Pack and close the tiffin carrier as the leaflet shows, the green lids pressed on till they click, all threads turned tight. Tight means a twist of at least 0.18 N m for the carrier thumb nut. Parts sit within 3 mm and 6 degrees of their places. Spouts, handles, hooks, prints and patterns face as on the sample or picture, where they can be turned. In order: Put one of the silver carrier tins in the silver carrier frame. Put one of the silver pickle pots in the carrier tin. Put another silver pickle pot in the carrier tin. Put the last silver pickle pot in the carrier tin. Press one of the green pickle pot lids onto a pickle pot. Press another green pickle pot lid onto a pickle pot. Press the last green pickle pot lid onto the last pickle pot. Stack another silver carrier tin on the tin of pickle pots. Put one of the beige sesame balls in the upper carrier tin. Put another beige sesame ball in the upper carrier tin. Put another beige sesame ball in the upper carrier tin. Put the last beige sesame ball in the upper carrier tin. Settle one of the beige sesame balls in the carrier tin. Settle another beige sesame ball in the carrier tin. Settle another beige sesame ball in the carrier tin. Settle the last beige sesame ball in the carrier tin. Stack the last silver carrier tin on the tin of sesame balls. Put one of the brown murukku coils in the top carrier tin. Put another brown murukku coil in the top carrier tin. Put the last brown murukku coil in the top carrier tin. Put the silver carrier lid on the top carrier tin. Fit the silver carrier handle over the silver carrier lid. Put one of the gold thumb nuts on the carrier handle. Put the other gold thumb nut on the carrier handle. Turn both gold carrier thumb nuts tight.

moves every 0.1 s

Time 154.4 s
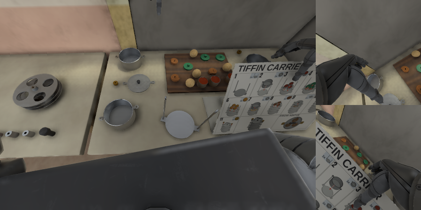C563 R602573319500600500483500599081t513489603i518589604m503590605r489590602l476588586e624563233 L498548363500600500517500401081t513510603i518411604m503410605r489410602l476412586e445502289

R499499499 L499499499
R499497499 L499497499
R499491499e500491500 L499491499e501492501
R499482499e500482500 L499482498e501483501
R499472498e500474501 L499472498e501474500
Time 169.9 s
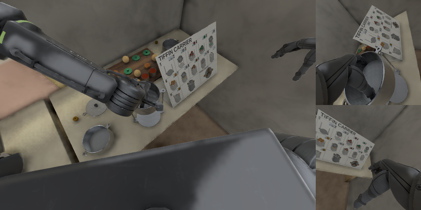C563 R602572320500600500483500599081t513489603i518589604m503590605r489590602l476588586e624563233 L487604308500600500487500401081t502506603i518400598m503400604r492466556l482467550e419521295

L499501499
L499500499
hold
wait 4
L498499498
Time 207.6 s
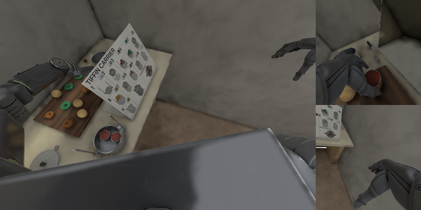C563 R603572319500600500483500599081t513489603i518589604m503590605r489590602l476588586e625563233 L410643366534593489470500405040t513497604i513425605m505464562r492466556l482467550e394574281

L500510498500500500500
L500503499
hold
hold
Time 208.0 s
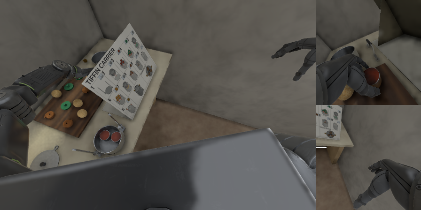C563 R603572319500600500483500599081t513489603i518589604m503590605r489590602l476588586e625563233 L410645366535593489470500405040t513497604i513425605m505464562r492466556l482467550e395575282

hold
Lt500497500i500503500
Lt500495500i500505500
Li500505500
Lt500496500i500505500
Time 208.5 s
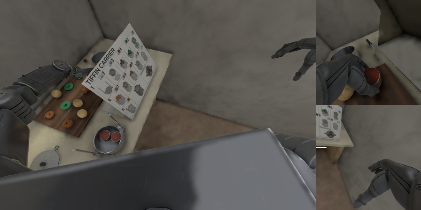C563 R603572319500600500483500599081t513489603i518589604m503590605r489590602l476588586e625563233 L410645366534593489470500405033t513492604i513430605m505464562r492466556l482467550e395575282

Lt500496500i500505500
Li500505500
Lt500496500i500505500
Li500504500
Lt501493499i501507499m500500497r500500498l500500498
Ll501500498
Lt500491499i501508499r500500497
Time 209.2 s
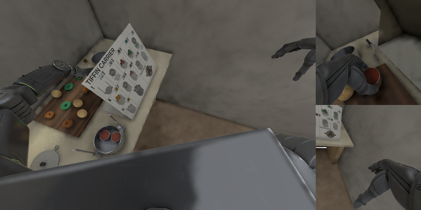C563 R603572319500600500483500599081t513489603i518589604m503590605r489590602l476588586e625563233 L410645366534593489470500405029t513490604i513434605m505463560r492466554l482467548e395575282

Lm500500497l501500498
Lr500500498
Lm500500497r500500498l500500498
hold
Lm500500497r500500498l500500498
hold
L499498498
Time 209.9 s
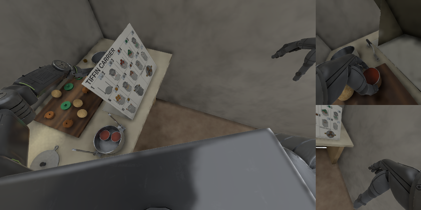C563 R603572319500600500483500599081t513489603i518589604m503590605r489590602l476588586e625563233 L410645366534593489470500405029t512490604i513434605m505463555r492467550l482467545e395575282

L496491497
L490482493t501492500m500499500r500499499l500499499e488486494
L480474483500502500500
L474470470500506500500
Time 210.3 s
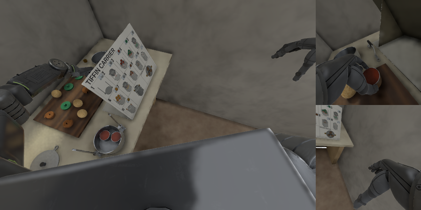C563 R603573319500600500483500599081t513489603i518589604m503590605r489590602l476588586e625563232 L408642365534593489469500405029t512490604i513434605m505463554r492466549l482466544e392573280

L484474456500513500500
L499479445500519500500r500499499
L514484439500524500500e471484462
L521486436500526500500e474485462
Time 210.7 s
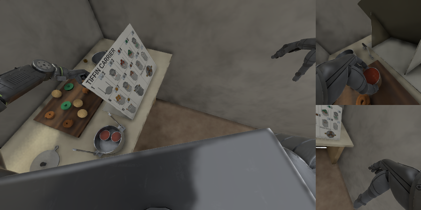C563 R603573319500600500483500599081t513489603i518589604m503590605r489590602l476588586e625563233 L405635351532594484455500411029t513490605i513434605m505463554r492465549l482466544e382567269

L524488435500527499500e479488466
L526489434499528499500e482489466
L526489434499528499500e485490468
L526489434499528500500e487490470
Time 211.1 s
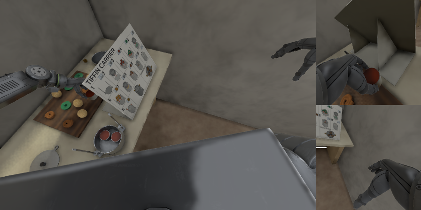C563 R603572320500600500483500599081t513489603i518589604m503590605r489590602l476588586e625563233 L412632331526594476432500427029t513490605i513434605m505462554r492465548l482466544e376563258

L526489434499528500500
L526489434499528500500
L526489435499528499500
L526489435499528499500
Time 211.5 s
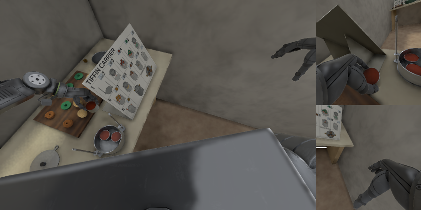C563 R603572320500600500483500599081t513489603i518589604m503590605r489590602l476588586e625563233 L420628311518594470414500449029t513490605i513434605m505463554r492465548l482466544e372560249

L526489435500528499500
L526489434500528499500
L526489434499528500500
L526489434499528500500
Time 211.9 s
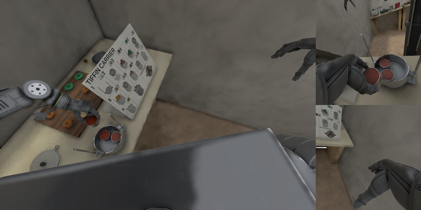C563 R603572320500600500483500599081t513489603i518589604m503590605r489590602l476588586e625563233 L427625292509594466403500475029t513490605i513434605m505462554r492465548l482466544e370559241

L526489434499528500500
L526491436499527500500
L527502448499524500500e500501501
L527514463499520499500e502504516
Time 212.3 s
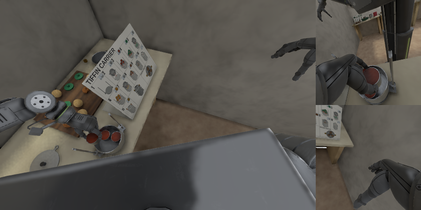C563 R603572320500600500483500599081t513489603i518589604m503590605r489590602l476588586e625563233 L434623273498594465400499503029t513490605i513434605m505462554r492465548l482466544e370558237

L522521481499513499500e504509523
L515521494e504510521
L508516501500503500500e504508516
L504511502
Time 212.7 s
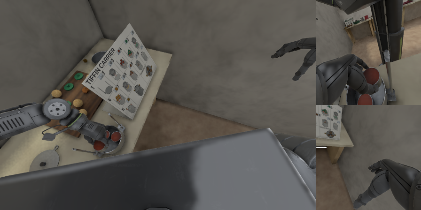C563 R602572320500600500483500599081t513489603i518589604m503590605r489590602l476588586e625563233 L440629269495593464401500514029t513490605i513434605m505462554r492465548l482466544e371561243

L502506501t502491499
L501504500
hold
hold
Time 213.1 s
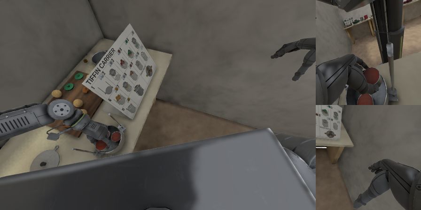C563 R603573320500600500483500599081t513489603i518589604m503590605r489590602l476588586e625563233 L441631270495593465401500514029t514490604i513433605m505462554r492465548l482466544e371562245

hold
hold
L500507499
L501514499t499492499
L501524499500500499500
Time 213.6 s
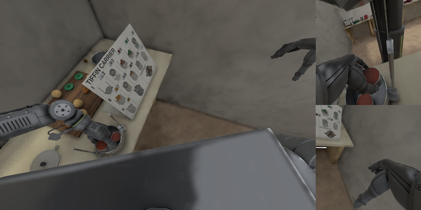C563 R603573320500600500483500599081t513489603i518589604m503590605r489590602l476588586e625563233 L441633270495593465401500514029t514490604i513433605m505462554r492465548l482466544e371562245

L501530499
L500532499
L500531499
L500525499
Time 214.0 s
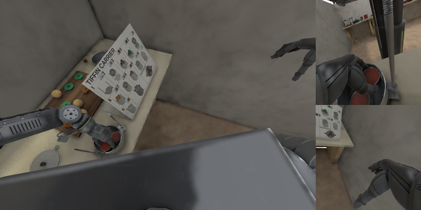C563 R603573320500600500483500599081t513489603i518589604m503590605r489590602l476588586e625563233 L441642270496593464401501514029t513490604i513433605m505462554r492465548l482466544e373566248

L500518499
hold
L500505499
hold
